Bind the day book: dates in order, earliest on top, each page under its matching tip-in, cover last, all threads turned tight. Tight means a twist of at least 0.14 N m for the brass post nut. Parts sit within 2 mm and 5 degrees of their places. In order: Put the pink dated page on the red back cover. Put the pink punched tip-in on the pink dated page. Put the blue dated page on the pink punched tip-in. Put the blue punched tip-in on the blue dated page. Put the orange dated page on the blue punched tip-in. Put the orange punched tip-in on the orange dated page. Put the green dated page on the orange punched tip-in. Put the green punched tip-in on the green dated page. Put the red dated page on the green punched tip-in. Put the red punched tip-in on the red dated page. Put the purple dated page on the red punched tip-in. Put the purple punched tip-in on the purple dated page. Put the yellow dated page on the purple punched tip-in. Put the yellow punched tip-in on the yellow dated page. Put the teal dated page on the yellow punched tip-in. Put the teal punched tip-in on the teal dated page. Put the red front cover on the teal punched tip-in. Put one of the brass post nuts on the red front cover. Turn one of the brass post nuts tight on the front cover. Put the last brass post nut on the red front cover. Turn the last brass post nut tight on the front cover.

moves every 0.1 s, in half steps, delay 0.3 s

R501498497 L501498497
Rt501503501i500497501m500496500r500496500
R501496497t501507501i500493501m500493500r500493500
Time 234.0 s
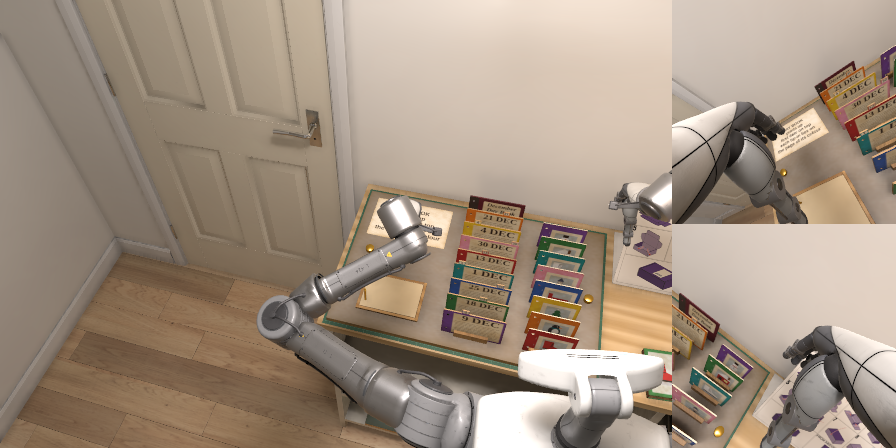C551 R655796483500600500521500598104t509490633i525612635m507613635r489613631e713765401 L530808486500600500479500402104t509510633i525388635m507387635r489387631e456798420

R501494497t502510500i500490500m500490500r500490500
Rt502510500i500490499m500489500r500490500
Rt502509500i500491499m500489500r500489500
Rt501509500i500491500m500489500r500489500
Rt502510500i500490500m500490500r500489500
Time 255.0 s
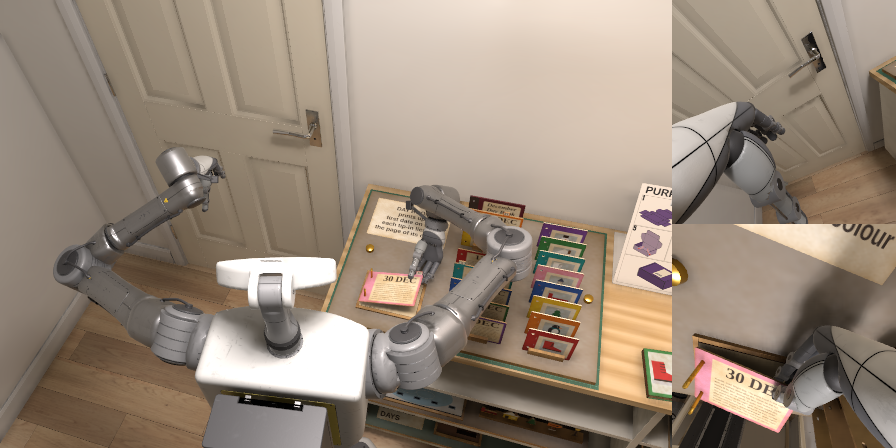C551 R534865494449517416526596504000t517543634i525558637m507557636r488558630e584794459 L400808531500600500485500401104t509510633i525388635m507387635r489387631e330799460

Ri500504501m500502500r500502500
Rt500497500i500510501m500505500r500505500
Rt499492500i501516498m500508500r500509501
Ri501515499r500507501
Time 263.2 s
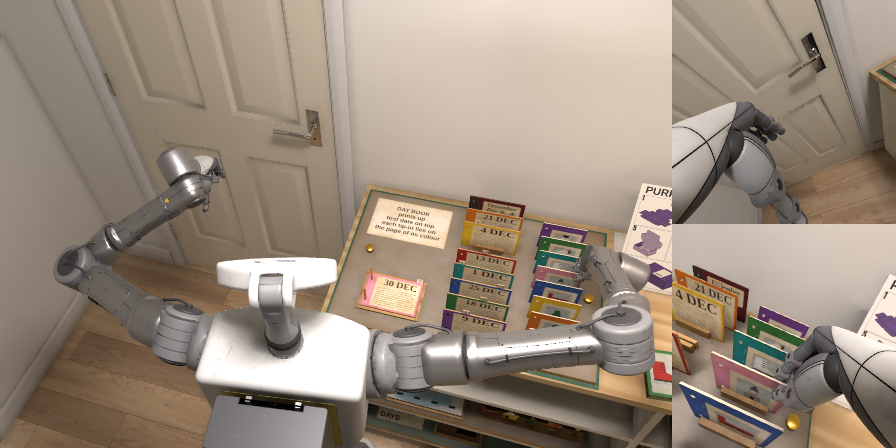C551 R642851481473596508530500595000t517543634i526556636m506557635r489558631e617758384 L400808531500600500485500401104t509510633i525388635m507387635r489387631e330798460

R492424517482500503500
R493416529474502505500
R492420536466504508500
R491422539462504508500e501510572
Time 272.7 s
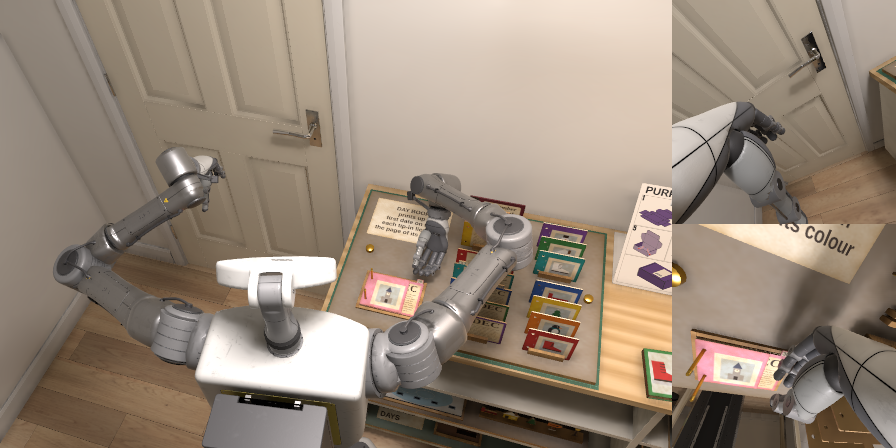C551 R538855496451521416533594505018t516534634i525568636m507567635r489567631e585784460 L400808531500600500485500401104t509510633i525388635m507387635r489387631e330798460

R529428485536494497500
R540450481538494497500
R547466477537494495500
R554478474537494495500
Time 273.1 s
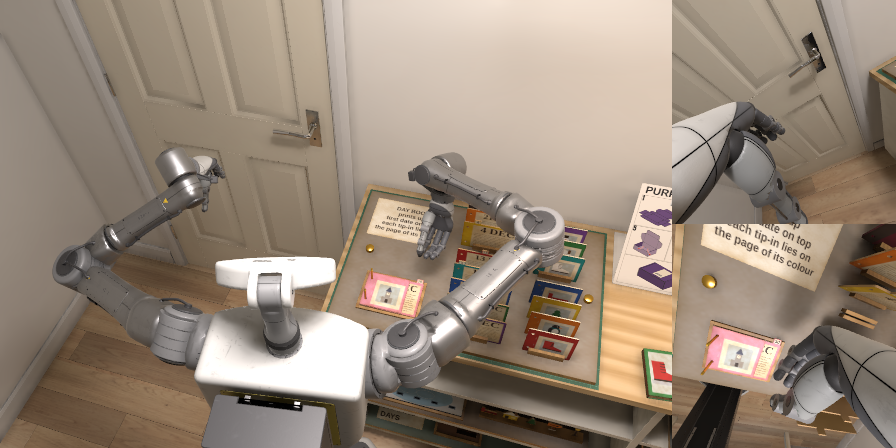C551 R540834494456545423536588531018t516533634i525568636m507567635r489567631e596766449 L399808531500600500485500401104t509510633i525388635m507387635r489387631e330798460

R560488472535494496500
R561496469536494497500
R562496471538494497500
R562498471538496497500
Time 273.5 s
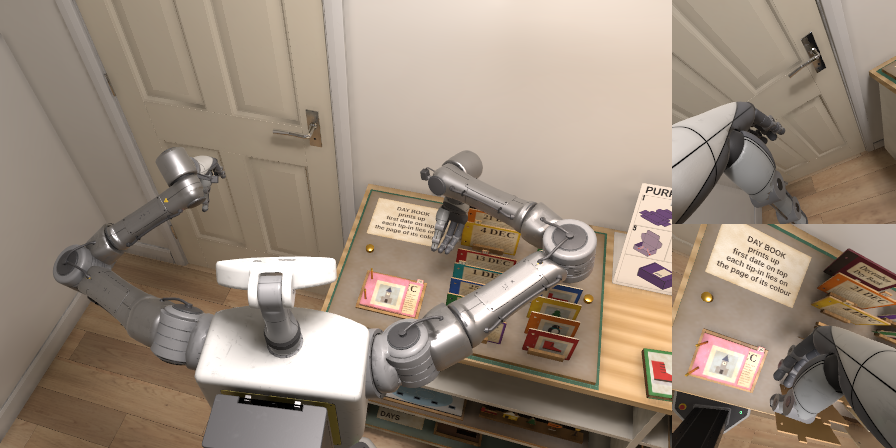C551 R550827491461566436537575555018t516533634i525568636m507567635r489567631e606759432 L400808531500600500485500401104t509510633i525388635m507387635r489387631e330798460

R562498471537496495500
R562498471537494495500
R562496471538494497500
R561498469538494497500
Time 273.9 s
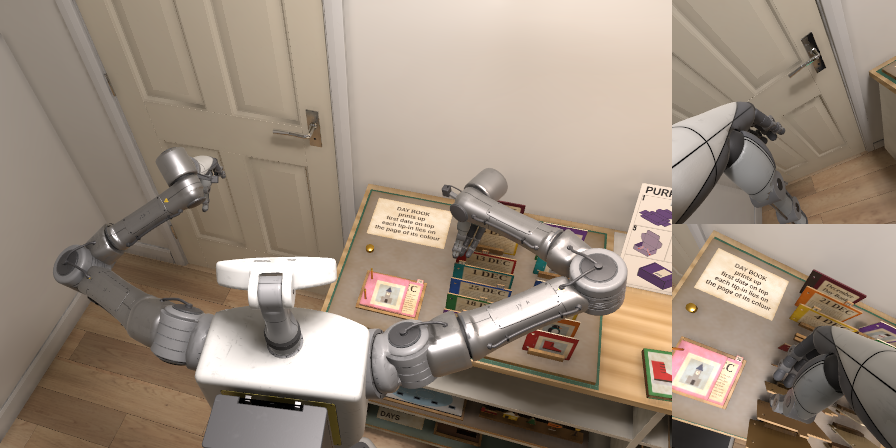C551 R561827487465581452536559573018t516533634i525568636m507567635r489567631e613756411 L400808531500600500485500401104t509510633i525388635m507387635r489387631e330798460

R560502467537496495500
R557516460537496495500
R551530456537496495500
R540544456533496496500
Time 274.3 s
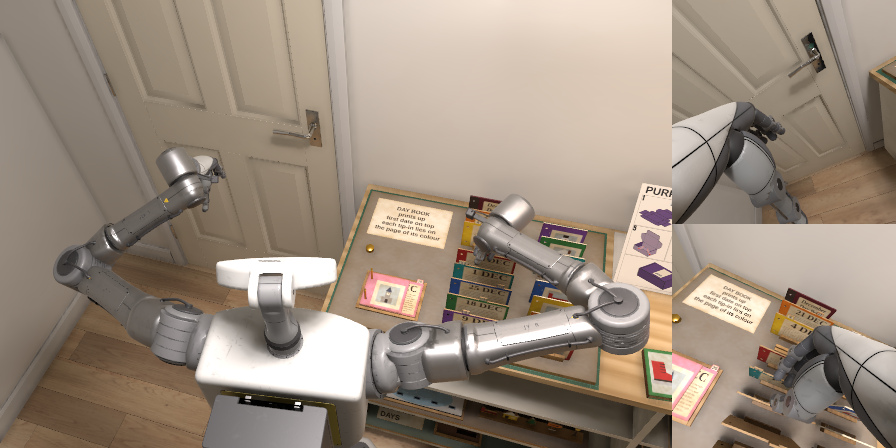C551 R576827482469592477533533588018t516533634i525568636m507567635r489567631e615752389 L400808531500600500485500401104t509510633i525388635m507387635r489387631e330798460

R531554460528496499500
R518562471519496498500
R505566482
R498560494
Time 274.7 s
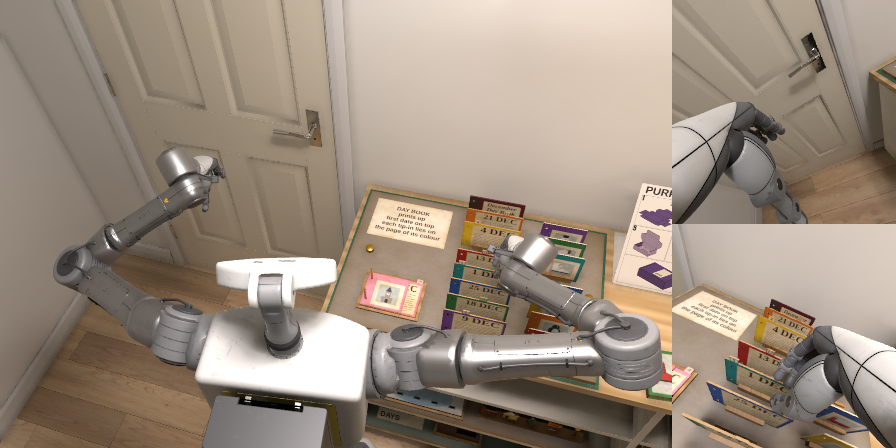C551 R587833475474596501531508595018t516534634i525568636m507567635r489567631e612746371 L400808531500600500485500401104t509510633i525388635m507387635r489387631e330798460

R497548499
R497528499
R499510498
R498500496
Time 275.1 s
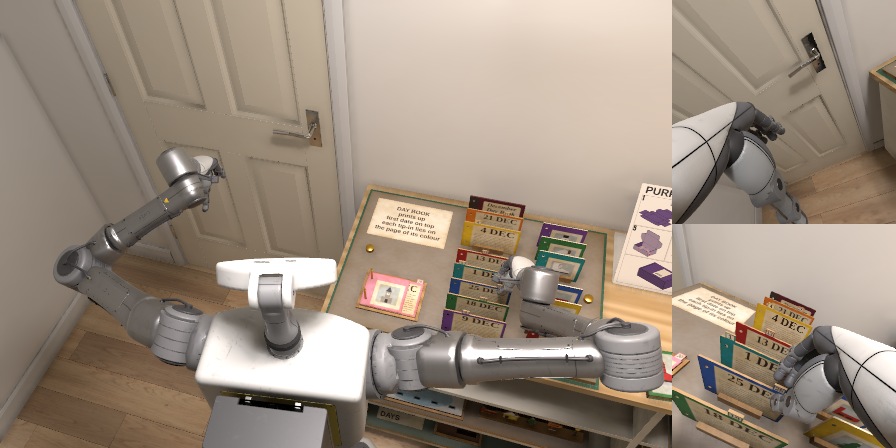C551 R589845471474596508530500596018t516534634i525568636m507567635r489567631e613749372 L400808531500600500485500401104t509510633i525388635m507387635r489387631e330798460

hold
Rt500499500i499498499r500499500
Rt500503500i499495499m500497500r500496500
Rt501504500i500495500m500495500r500495500
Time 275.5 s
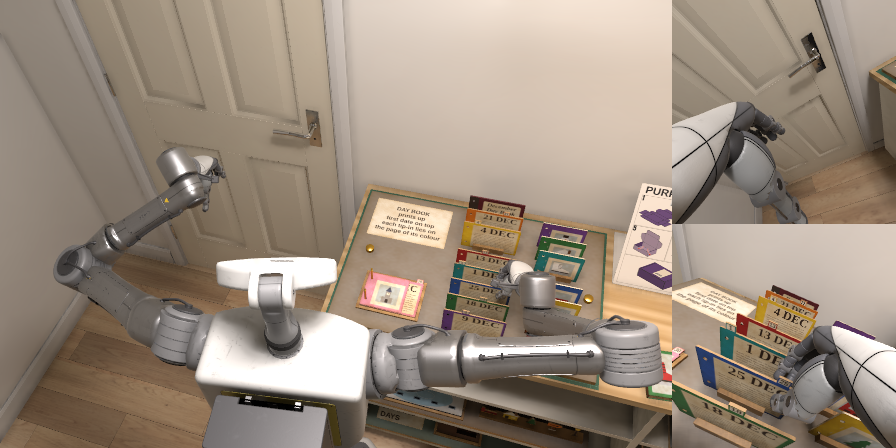C551 R589850471474596508530500596018t516534634i525568636m507567635r489567631e614751374 L400808531500600500485500401104t509510633i525388635m507387635r489387631e330798460

Rr500494500
Rt501503500i500496500m500495500r500494500
Rt500503500i500495500m500495500r500494500
Rt500503500i500495500m500495500r500495500
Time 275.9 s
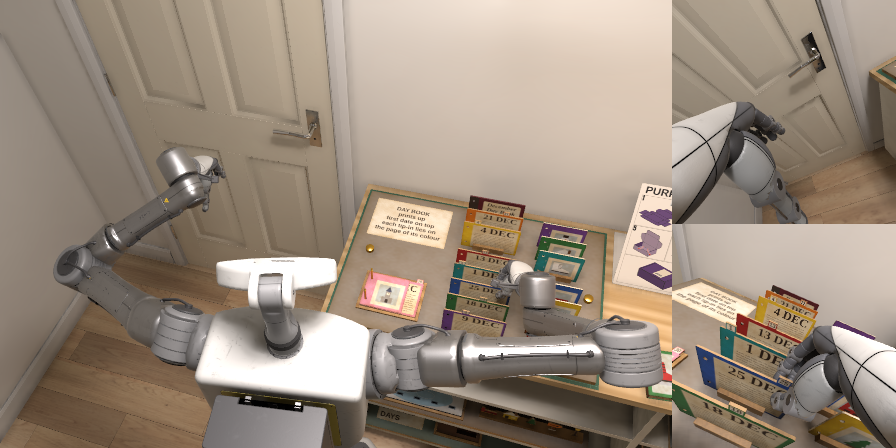C551 R589850471474596508530500596011t516536634i525563635m507564635r489563632e614751374 L400808531500600500485500401104t509510633i525388635m507387635r489387631e330798460

Rt500503500i500495500m500495500
Rt501504501
Rt500505498i499497498m500499499r500498499
Rt501514495i498494497m500498498r500497499
